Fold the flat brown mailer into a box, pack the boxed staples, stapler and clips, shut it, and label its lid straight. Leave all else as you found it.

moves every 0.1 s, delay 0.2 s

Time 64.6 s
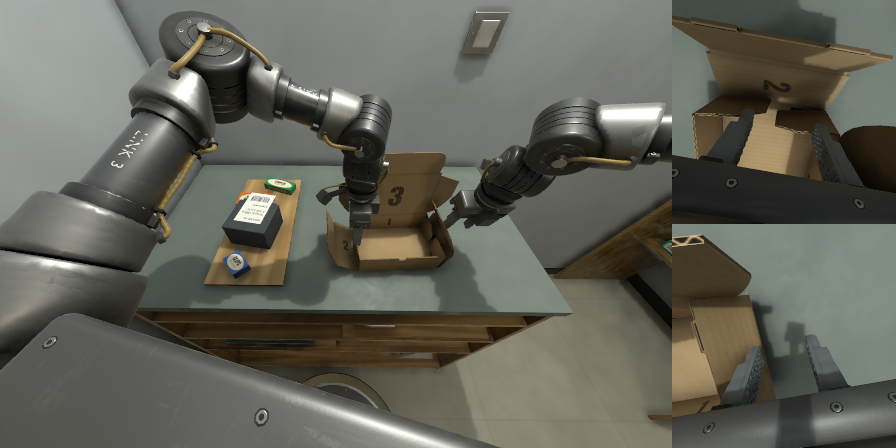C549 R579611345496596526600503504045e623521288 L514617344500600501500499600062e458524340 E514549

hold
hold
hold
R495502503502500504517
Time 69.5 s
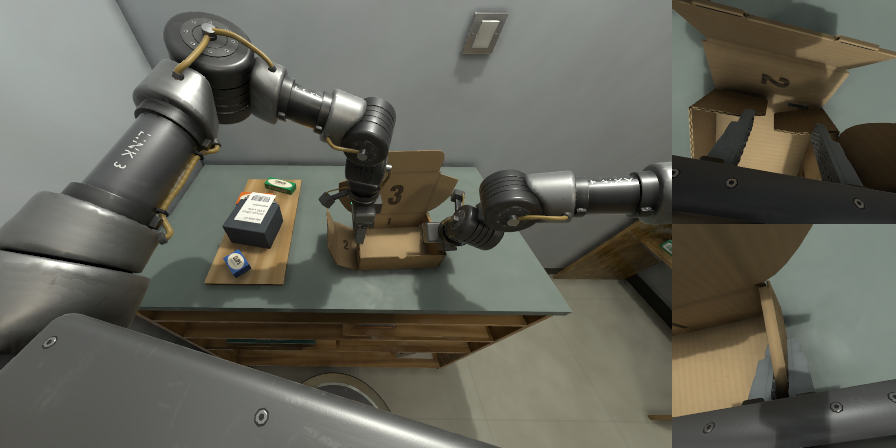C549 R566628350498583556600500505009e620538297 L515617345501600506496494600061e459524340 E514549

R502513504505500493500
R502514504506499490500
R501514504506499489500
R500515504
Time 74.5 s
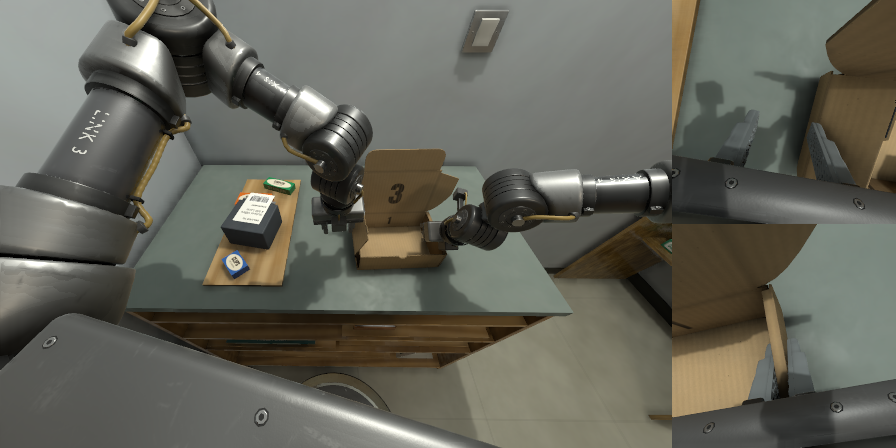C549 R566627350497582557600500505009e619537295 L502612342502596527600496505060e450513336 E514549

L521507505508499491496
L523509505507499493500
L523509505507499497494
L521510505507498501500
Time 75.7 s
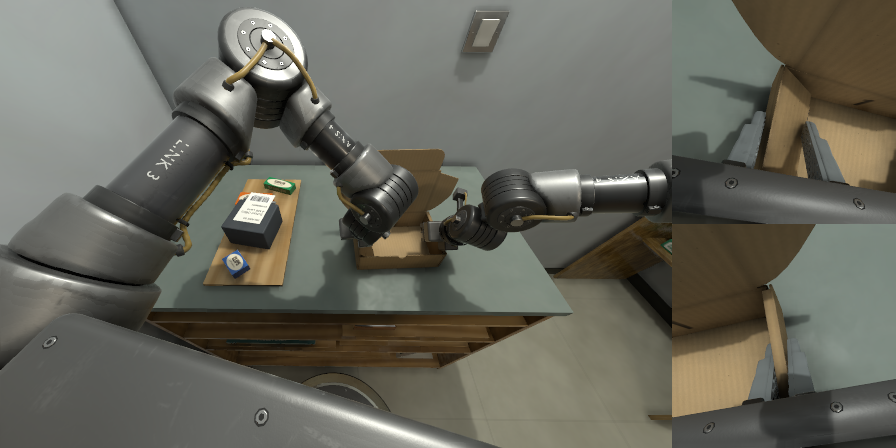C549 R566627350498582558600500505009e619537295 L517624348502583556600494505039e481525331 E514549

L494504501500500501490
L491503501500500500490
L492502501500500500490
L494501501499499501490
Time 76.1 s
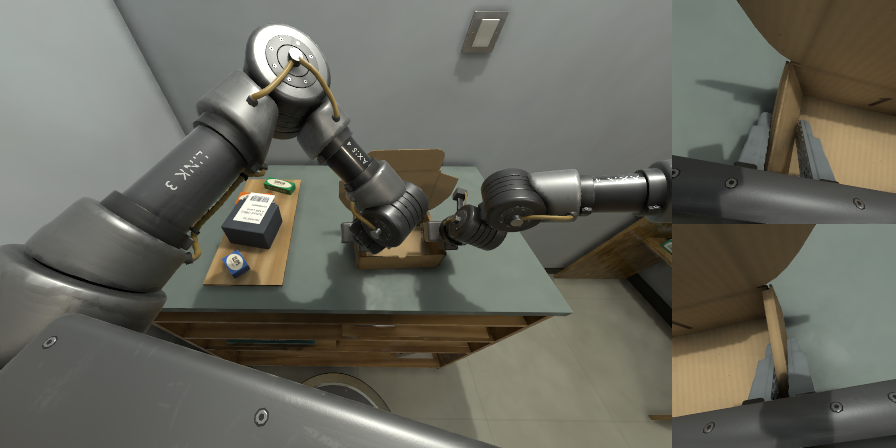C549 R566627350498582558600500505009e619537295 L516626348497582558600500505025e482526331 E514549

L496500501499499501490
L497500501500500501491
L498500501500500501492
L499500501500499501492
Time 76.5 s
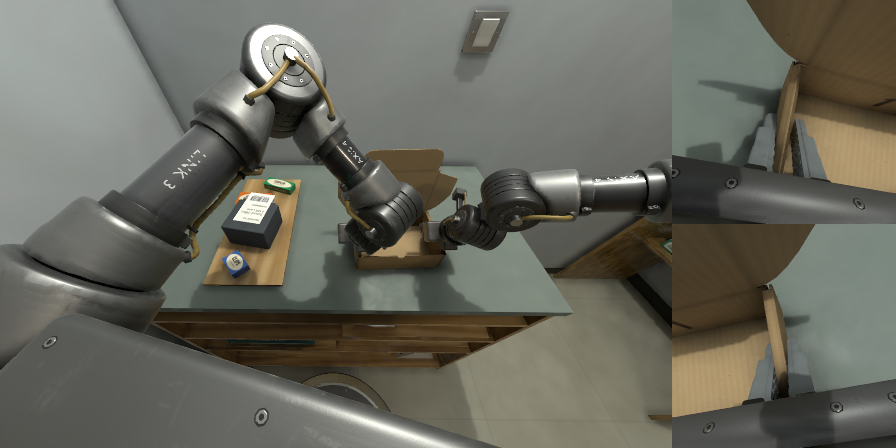C549 R566627350497582558600500505009e619537295 L514626348497582557600500505016e481526331 E514549

L499500501500499500493
L499500501500500501494
L499500501500500501494
L500500500500499501494
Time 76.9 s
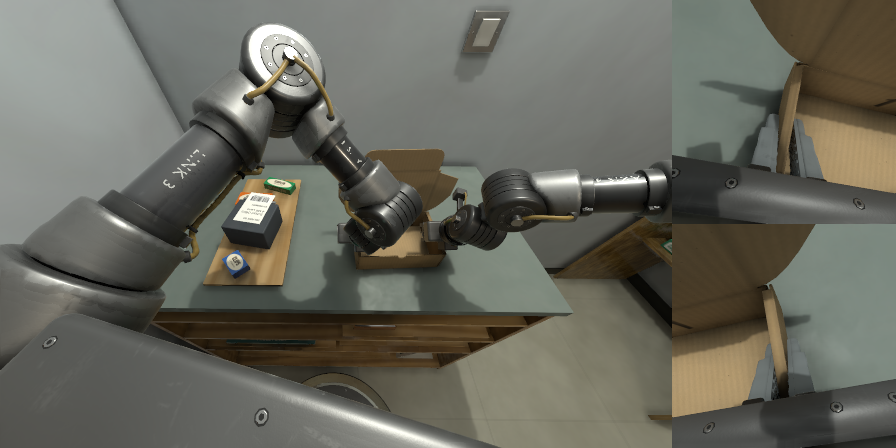C549 R566627350497582558600500505009e619537295 L514626348498582557600499505013e481526331 E514549

hold
hold
L500501501
L500502501
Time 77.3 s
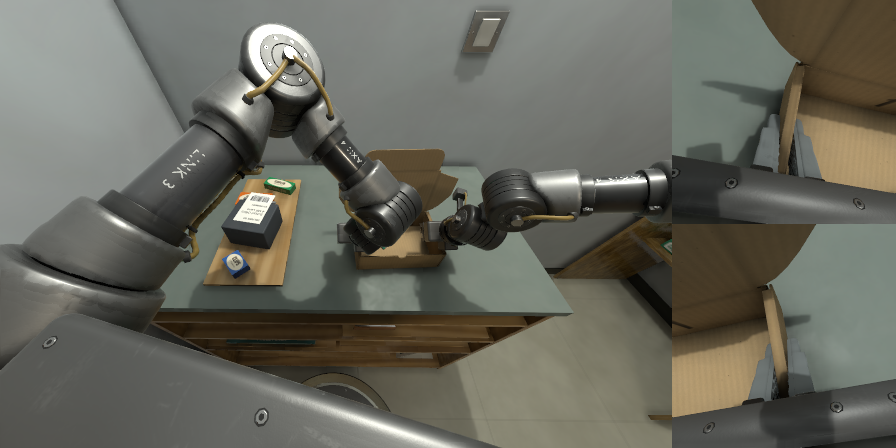C549 R566627350497582558600500505009e620537295 L514626348497582557600500505011e481526331 E514549

L499505501
L499508501
L500512501e506507499
L500515500
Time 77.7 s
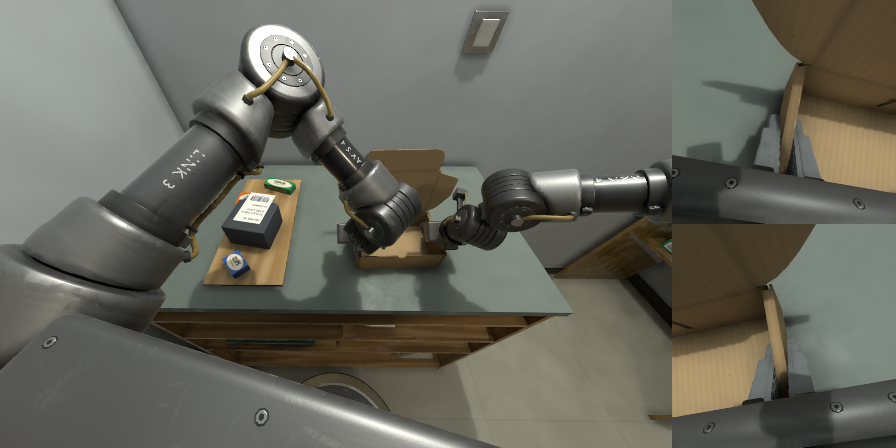C549 R566627350497582558600500505009e619537295 L514626348497582557600500505009e481526332 E514549

L500517500
L500519500
L500520500
L500521500
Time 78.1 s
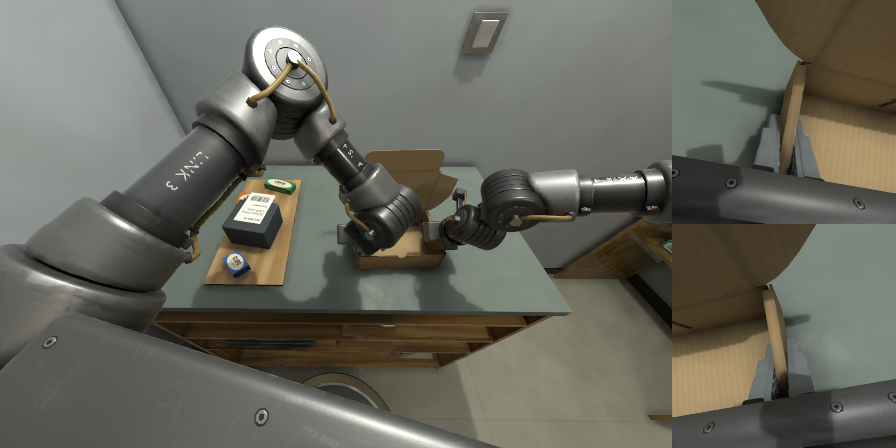C549 R566627350498582558600500504009e619537296 L514627348497582557600500505010e481527332 E514549

hold
L500518501
hold
hold
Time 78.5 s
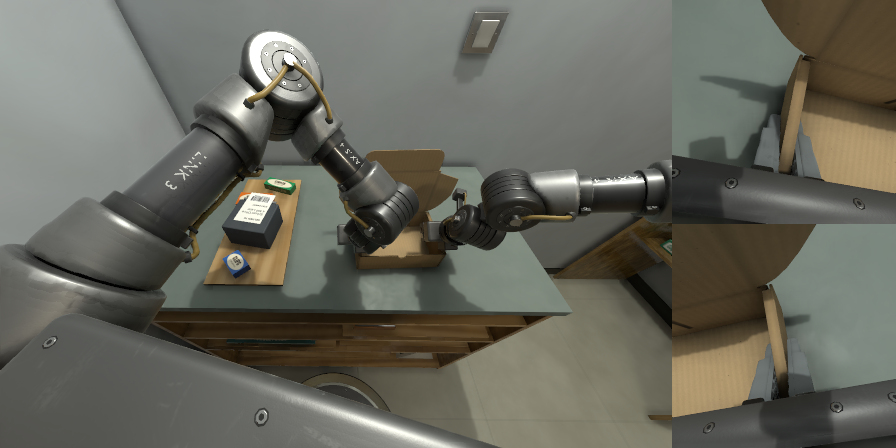C549 R566627350498582558600500504009e619537296 L514629348497584555600500505010e480528333 E514549

hold
L500515502504500500518
L500514503
L500513503
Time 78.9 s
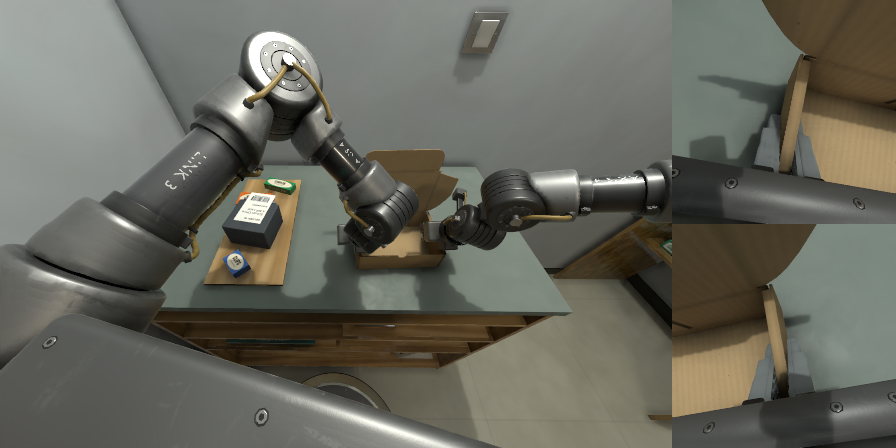C549 R566627351498582558600500504009e619537296 L514629348497584554600500505010e480528333 E514549

L499512503505499501500
L499511503506499505500
R499501501499499500518 L498511504506500509500
L499512503506500511500
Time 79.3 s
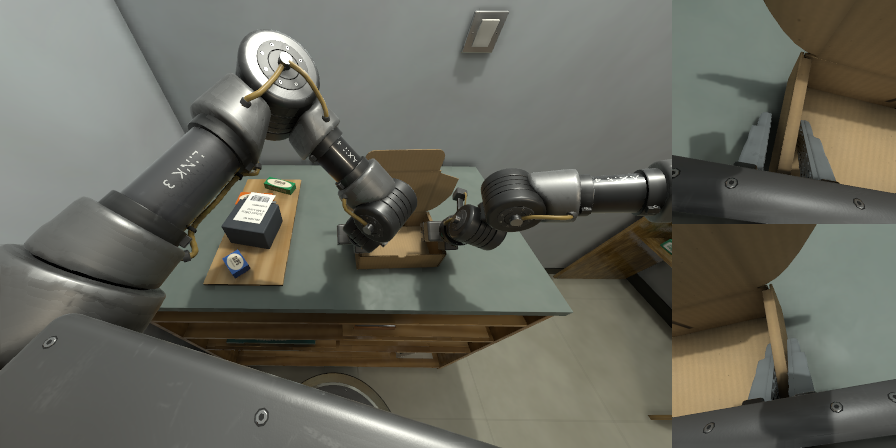C549 R566627350498582558600500504009e619537296 L514629348498585553600500505028e479528333 E514549

L499512503506499512500
R499501501 L500513503506499508500
L502511504507498503500
L503501504507498494500
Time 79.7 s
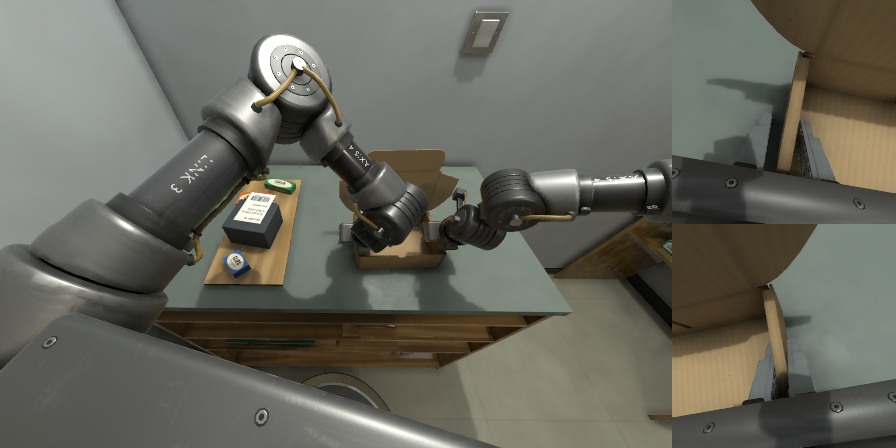C549 R567627350498582557600499504009e619537296 L513629348487584552599514503028e485528331 E514549

L504491504507497486500
L502490504507497489500
hold
hold
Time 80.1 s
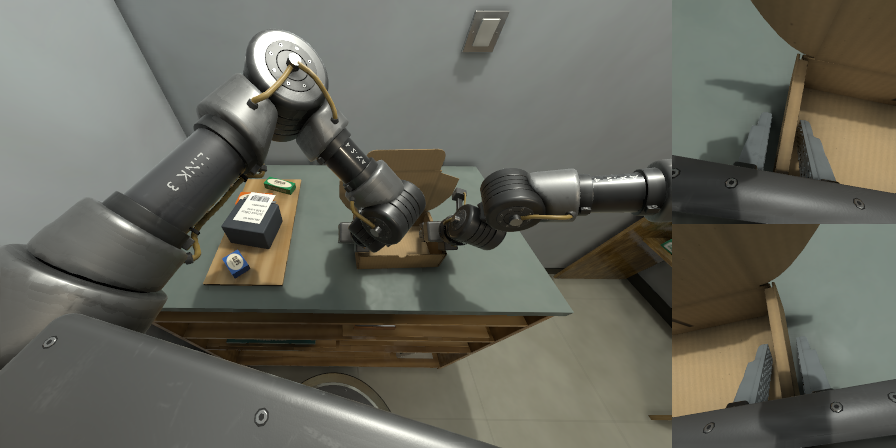C549 R566627350497582557600500505027e619537295 L513628348494584554600504504028e481527331 E514549

L500499499
L500500500
hold
hold
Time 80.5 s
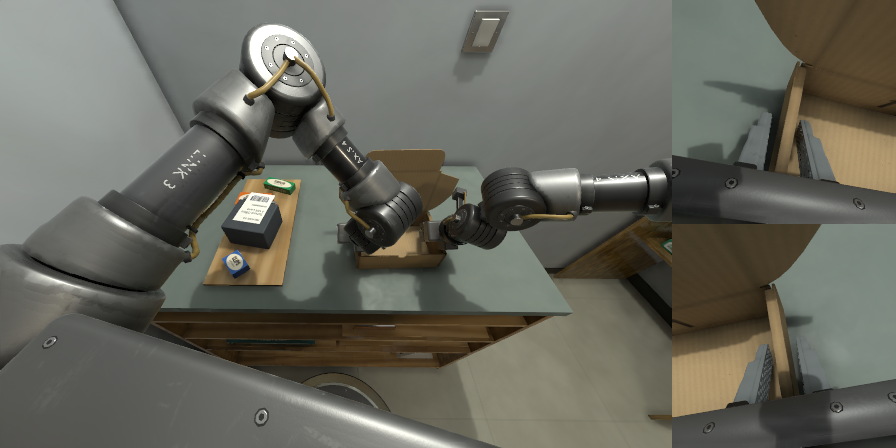C549 R566627350497582557600500505027e619537295 L514626348497582557600500505028e481526331 E514549

hold
hold
hold
hold
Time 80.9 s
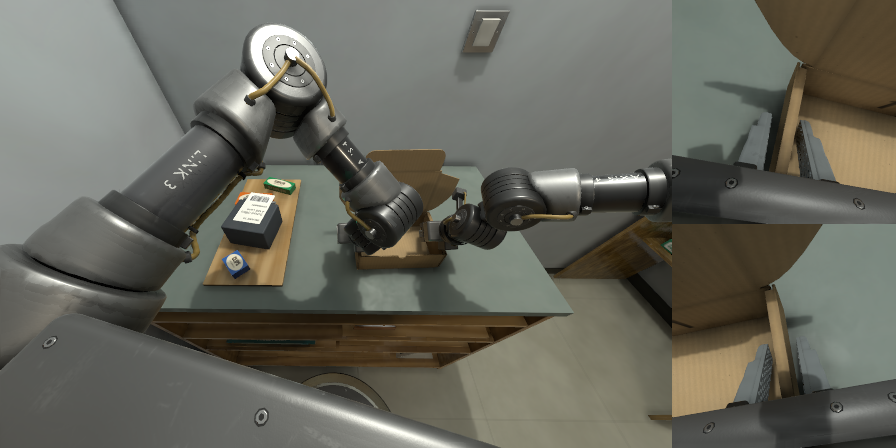C549 R566627350497582557600500505027e619537295 L514626348496582557600500506028e482526331 E514549

hold
R499500499
R499499498
hold
hold
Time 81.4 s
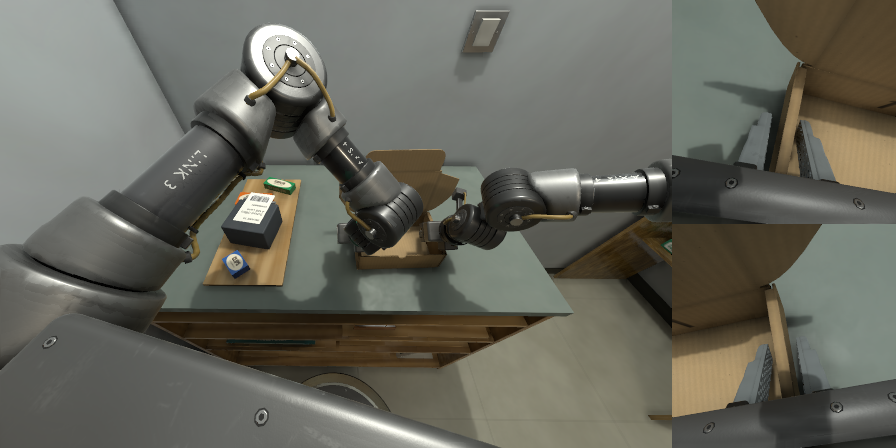C549 R566627350497582557600500505027e619537295 L514626348496582557600500506028e482526331 E514549

hold
R500500500500500500495 L500486499500501500500
L501472497500502500500e495472493
R499500501501501500500 L501461491498501500500e495456485
R497499503501503500495 L501461486496500500500e493455483
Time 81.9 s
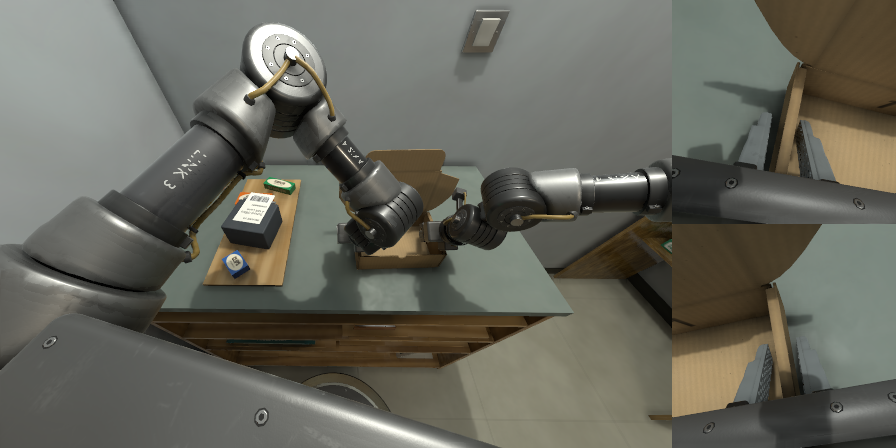C549 R566627349497582557600500505027e619536295 L514624347497582557600500505028e481525330 E514549

R494499506500506500500 L501474489e493471489
R492499509500508500495 L500490496e496489496
R490501511500509500500 Le499499500
R490501512500509500496
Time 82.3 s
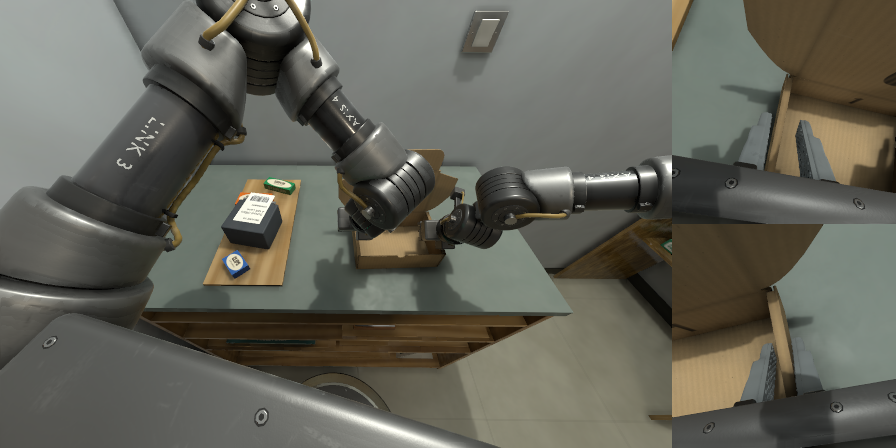C549 R564626351500582557600500501018e616536298 L514610344498584555600500504028e478509326 E514549

R492501509500508500500
R494500505500506500497
R497500503
R498500502500501500517
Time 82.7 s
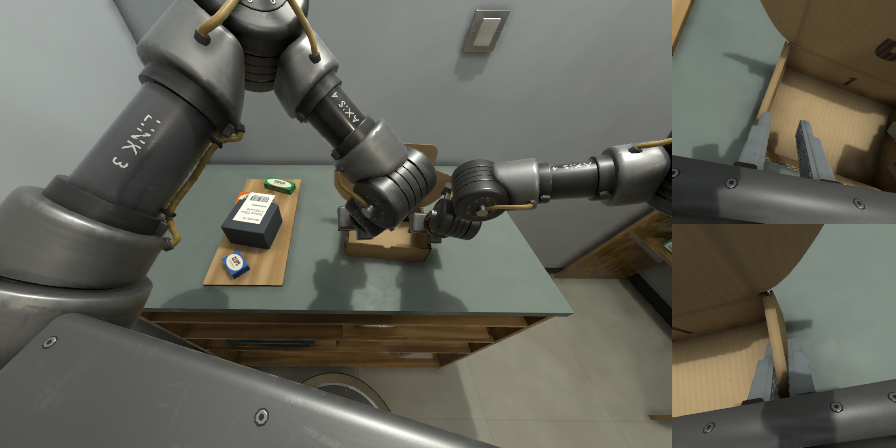C549 R561626355507582557599500488009e606536303 L514610344497584555600500504028e479509325 E514549

hold
R500500500
hold
hold
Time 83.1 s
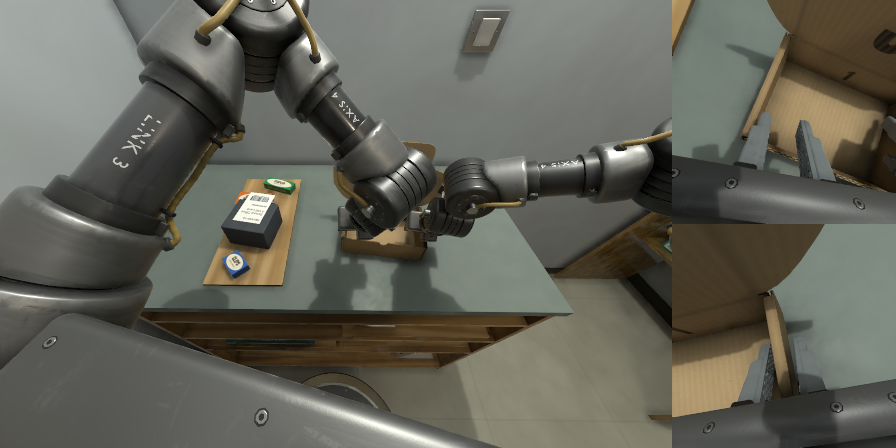C549 R560626356508582557599500486026e605536303 L514610344497584555600500504028e479509325 E514549

hold
R500485496 L478495516498513499540
R499470492 L457491531496526498500
R495461489498500499500 L443488538494532498500
R494461484496500499500 L441489536494532499500e367510514
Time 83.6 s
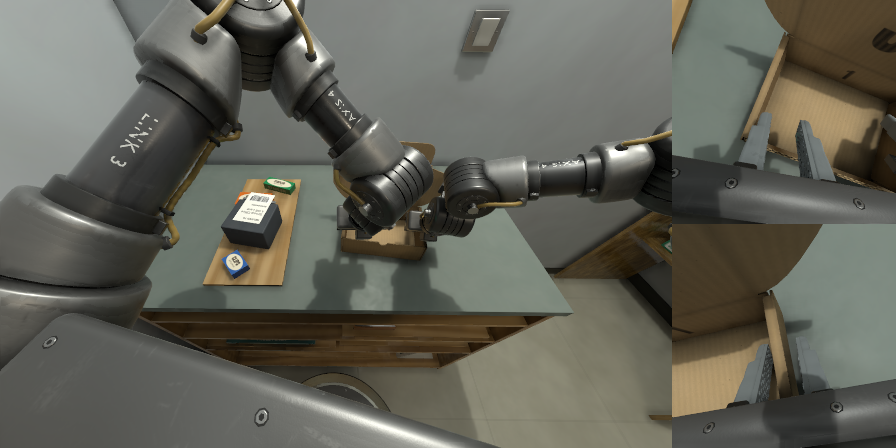C549 R559625355507582557599501486026e604534303 L511609346501584554600501498031e472508328 E514549

R507466471494502500500 L444488536495532499500e374516497
R523475455492504502500 L446487535495533500500e388519484
R531480446491505502500e526472472 L446488535496534501500e407527480
R530482446490505502500e527473469 L443490534496534502500e432527480
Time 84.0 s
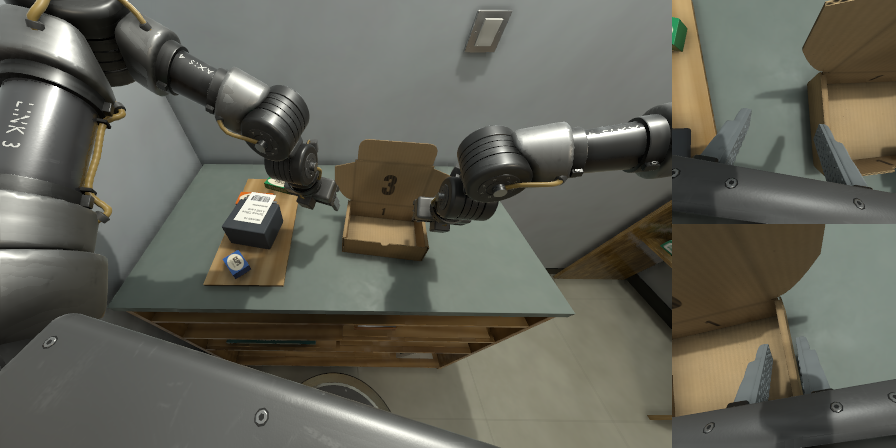C549 R562608345509585552599500484026e610519295 L487604362527588539586496450068e410513332 E514549

R529482446490505501500 L437496532495534502500e453522483
R527483449491505502500 L435502528495533503500e473517490
R519488465494503501500 L434509523496533504500e486517497
R509496485 L435513519497533504500e500514505
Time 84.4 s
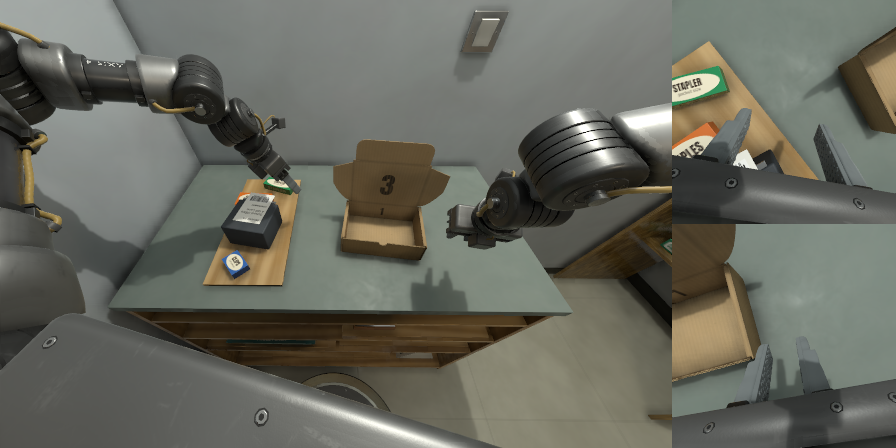C549 R572601327509590542598500479026e618511286 L465601375537591520559494419068e390521326 E514549

R502501497498501500500 L433516518497533505500e513513513
L435518517497532505500e527508519
L456512511498522504500e525505516
L484503504e514500508
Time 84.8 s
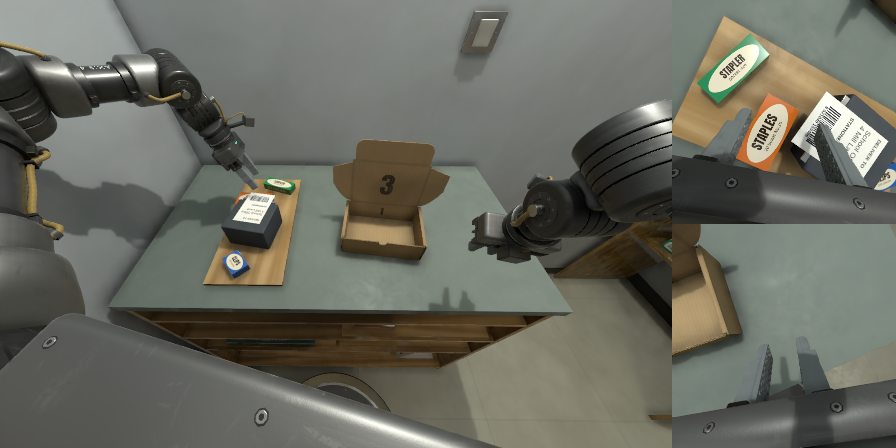C549 R577598317509592537597500476026e623507280 L437605384537593498517491402068e388527328 E514549

hold
hold
hold
L504514498500501500505
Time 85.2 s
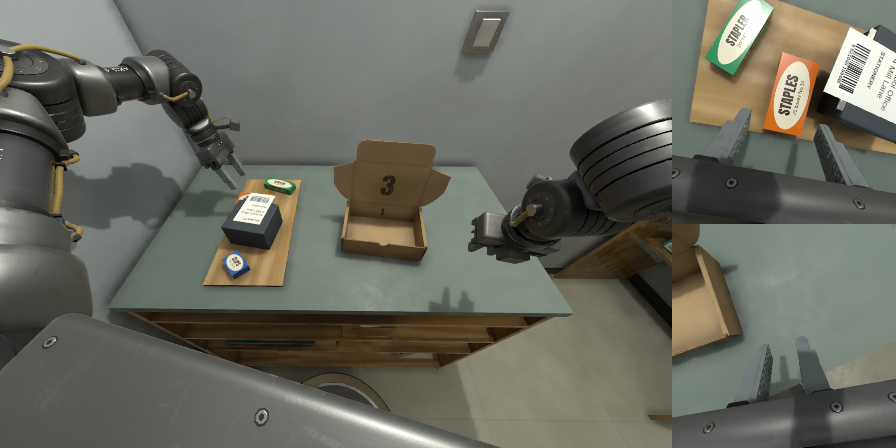C549 R577599317509593536597500475026e623507280 L426609386533594489498489401068e394528331 E514549

L508526495500502500500
L511532493500502500500
L511530493500502500500
L510526494
